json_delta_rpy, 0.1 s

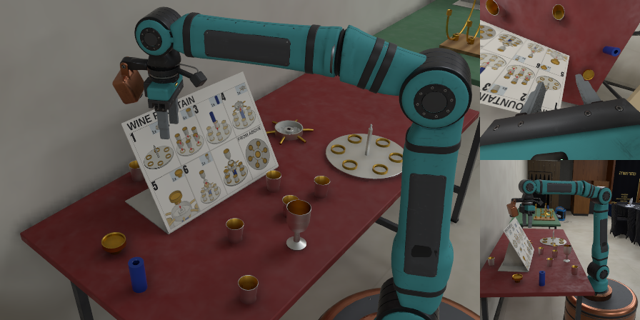R 658 -26 294, 0 0 -100, -9 100 0, 60. Camera 214 928 899, 23 -80 -56, -96 -27 -1

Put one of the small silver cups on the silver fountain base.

{"arm": {"position": {"x": 18.4, "y": -15.4, "z": 3.1}, "rotation": {"roll": 0.0, "pitch": 0.0, "yaw": 8.8}}}
